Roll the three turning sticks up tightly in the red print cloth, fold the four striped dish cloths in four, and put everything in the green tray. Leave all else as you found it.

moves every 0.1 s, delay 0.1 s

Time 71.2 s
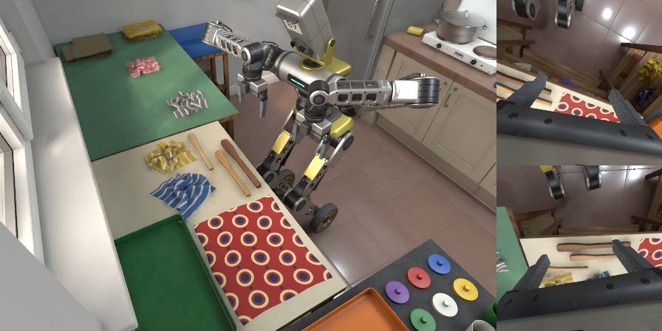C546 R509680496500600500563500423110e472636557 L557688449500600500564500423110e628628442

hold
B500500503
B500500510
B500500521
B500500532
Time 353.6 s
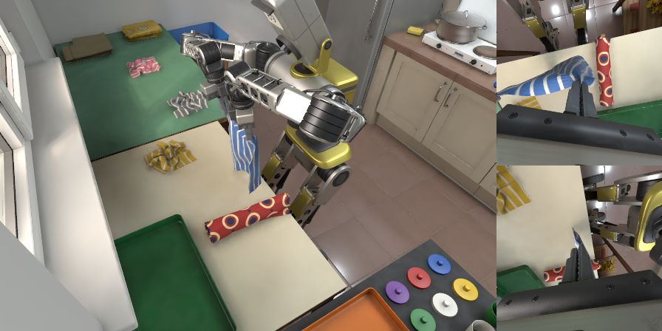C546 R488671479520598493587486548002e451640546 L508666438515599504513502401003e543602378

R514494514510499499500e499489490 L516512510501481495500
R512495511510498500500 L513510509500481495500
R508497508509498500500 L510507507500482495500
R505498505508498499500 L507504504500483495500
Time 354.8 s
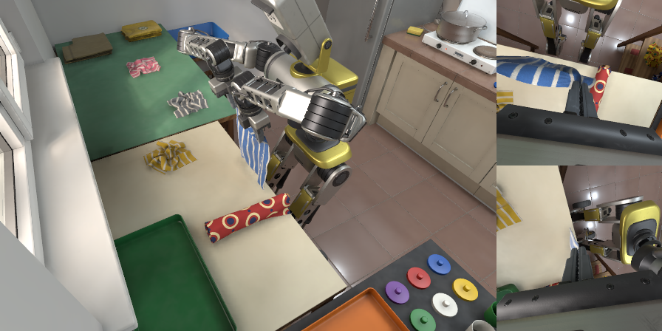C546 R493669484521597511585476547002e450636539 L515671442522597511548500412003e544601378

hold
hold
hold
hold
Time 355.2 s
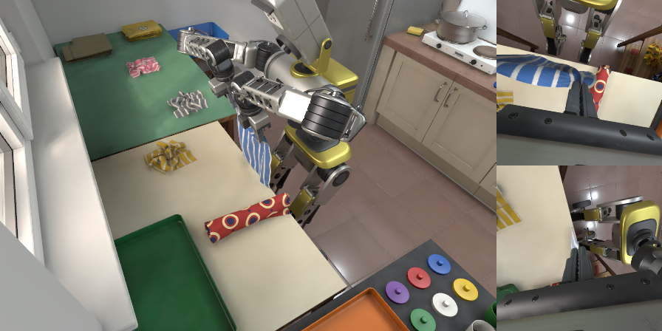C546 R493669484521597511585476547002e450636539 L514671442522597511548500412003e544601378

hold
hold
hold
hold
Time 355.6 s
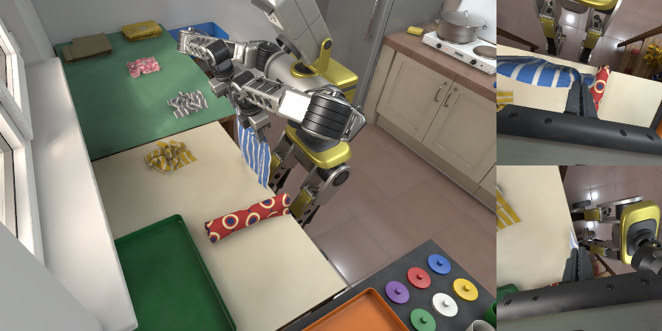C546 R493669484521597511585476547002e450636539 L514671442522597511548500412003e544601378

hold
hold
hold
hold
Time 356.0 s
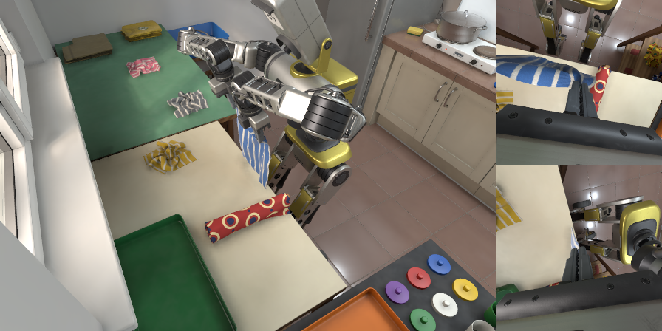C546 R493669484521597511585476547002e450636539 L515671442522597511548500412003e544601378

hold
hold
hold
hold
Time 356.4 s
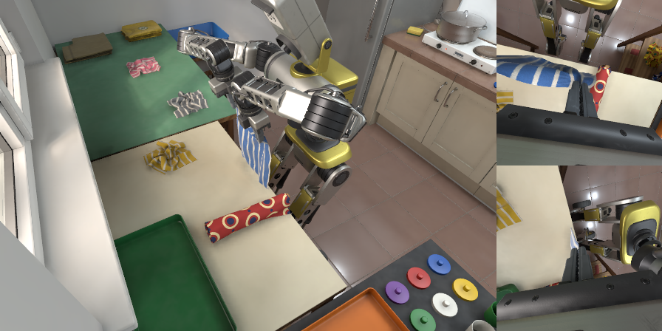C546 R493669484521597511585476547002e450636539 L515671442522597511548500412003e544601378

hold
R495505498 L495505498
R490511495e501500502 L490511495
R484514491e501498503 L485514491
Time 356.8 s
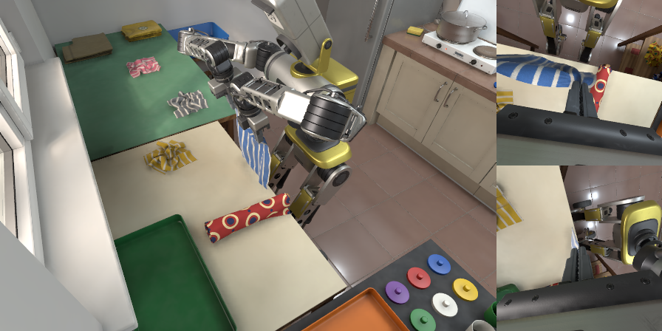C546 R491671483521597511585476547002e450636540 L512673441522597511548499412003e542602378

R480513489e500502501 L482513489500500501500
R477511488e499506498 L478510488
R475508487e499505495 L476508487499500501500
R474507485 L474506485499500502500
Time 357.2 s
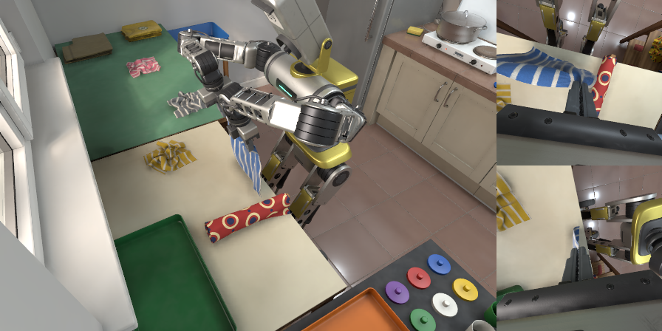C546 R482676478521597511585476547002e450638539 L503678436521597511548500412003e539606378

R474506484e499499493 L474506485499500502500
R474508485e500493493 L474507485499500502500
R474510486500500500500e500495491 L475510486499500502500
R476513487e499503490 L476513487498500502500
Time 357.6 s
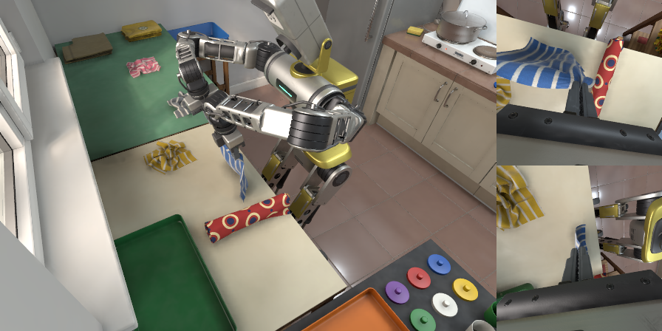C546 R471679472522597512585475547002e450637536 L492681429518598510548500412003e535610378

R477515487 L477515487498500503500
R477518487500500500500 L478518488498500503500
R478521487 L479520488499500503500e490509503
R478522488 L479521488499500503500
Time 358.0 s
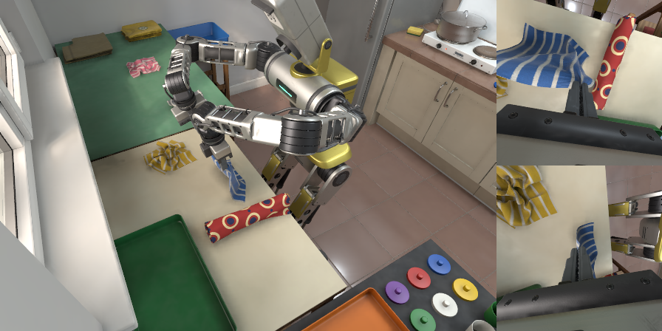C546 R461687466522597512585475547002e449641531 L483689424515599508548500412003e530614379

R479523488500500500500 L479522488498500503500
R479523488 L479523489498500503500
R479523489 L479522488499500503500
R479523489500500500500 L480523488499500503500
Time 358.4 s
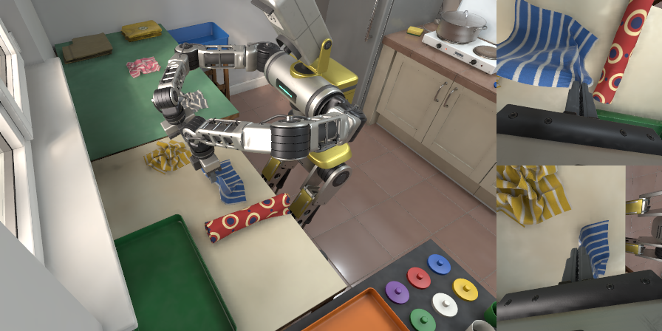C546 R451697461522597512585475547002e449645526 L474698419511599505548500412003e526620380

R480525488 L480524489
R480526488 L480525489498500502500e488515506
R480526489 L480526489498500503500e488514507
R481526489 L481526489e489517506
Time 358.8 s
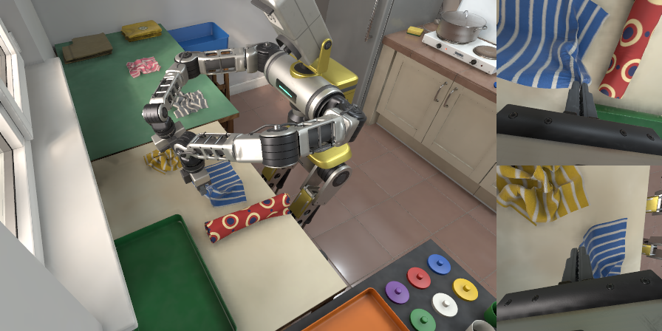C546 R443708457523597512585474547002e449650519 L465709414508600503548499412003e520626383

R482526490 L483525490499500503500e490518505
R484525491 L485524491498500503500e492516505
R486523492 L486522492498500503500e492514506
R488522493 L488520493
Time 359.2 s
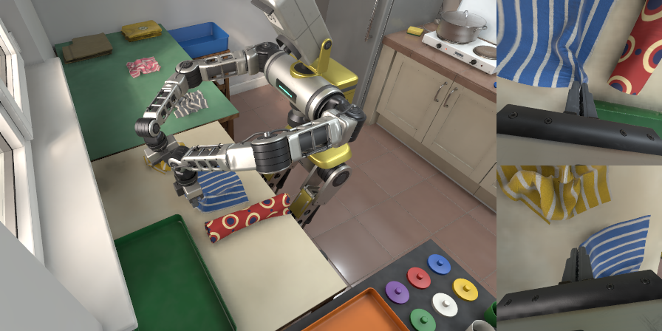C546 R436718453523597512585474547002e451655512 L458719411504600501548499412003e517634385

R489521494 L489520494499500502500
R491520495 L490519495
R491519495 L492518495499500502500
R493515496 L494514496
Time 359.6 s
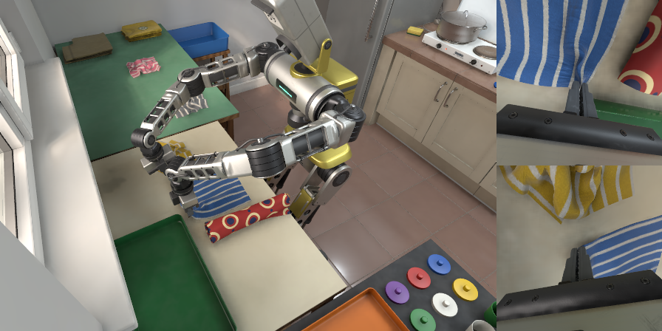C546 R431727450523597512585474547002e454660505 L454727408502600500548500412003e514640387

R496510498 L496509497499500502500
R498505499 L498504499
hold
hold
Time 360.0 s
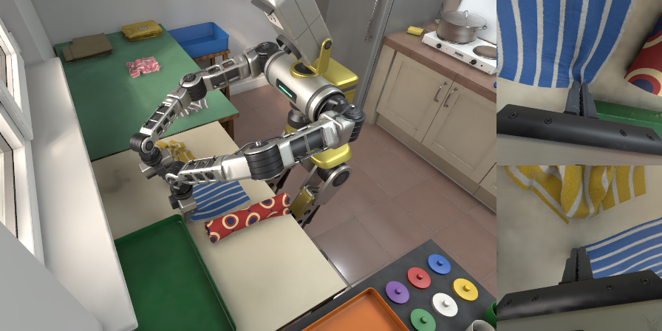C546 R430730450522597512585474547002e455661503 L453730408500600500548500412003e514642388

L500501499
R499502499500500500512 L501502497500499500511
R498502499 L503503495
R497502498500500500522 L504502494500500500518
R496498497 L504500494
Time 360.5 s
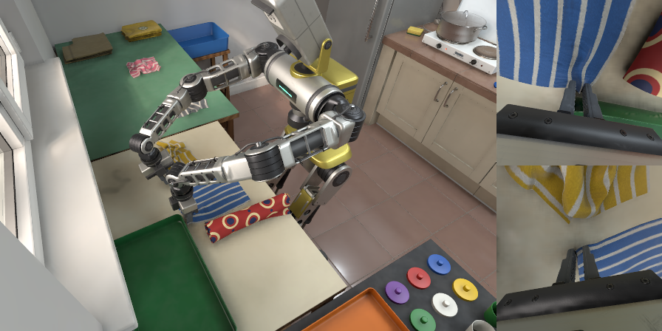C546 R430730449523597512585474547026e455661502 L454731406500600500549500413028e515642386

R495496497 L503498495
R496493498 L503494497
R499489499 L503489500500501500500
R502484501499500501500 L504484501500508500500
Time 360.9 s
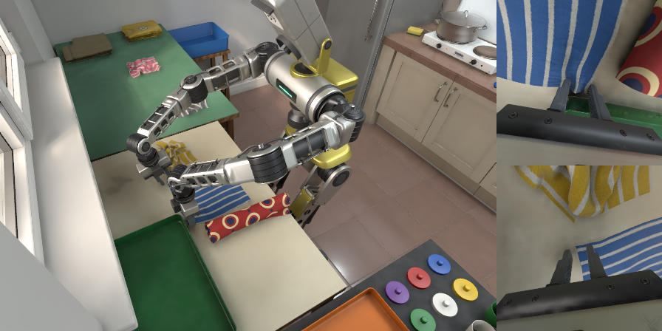C546 R428728448523597512585474547026e456660500 L455729404500600499548500412032e516640384

R504482503498500503503 L505481502500515500500e505485496
R507483505498500504500 L507482503500519499500
R510487505498500503500 L509486503500519499500
R511492505499500503500 L510492503500519500500
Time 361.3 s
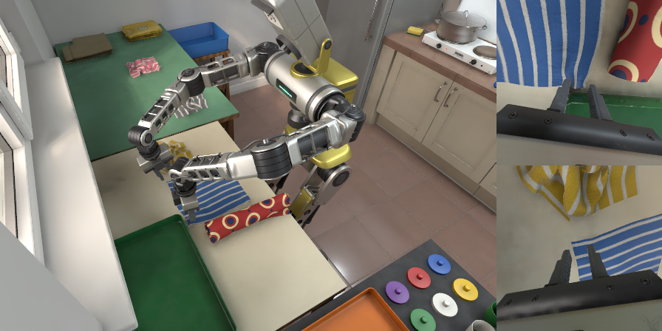C546 R430721450518598510586479547029e452657509 L458722405500600499528499404032e519635382

R512497506499500502500 L510496504500519500500
R513500507499500502500 L511499506501519500500
R513501507498501502500 L512500506501519500500e504496496
R514501508498500503500 L514500505500519500500
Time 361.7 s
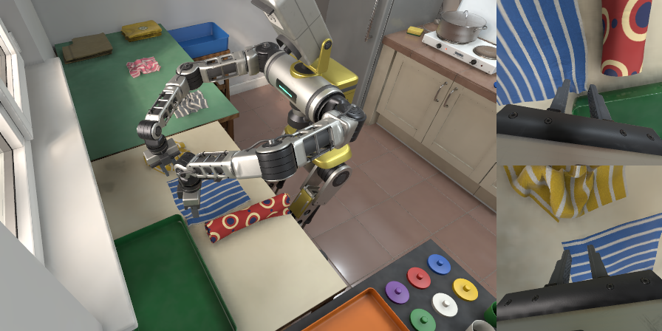C546 R436720452514599508586483548029e450656517 L462720407500600500500500400032e521633379

R515500509499500502500 L514500506500519500500
R516500508499500502500 L514500506500519500500
R516500507499500502500e498496513 L514500506500519499500
R516500508498500502500 L515499507500519499500
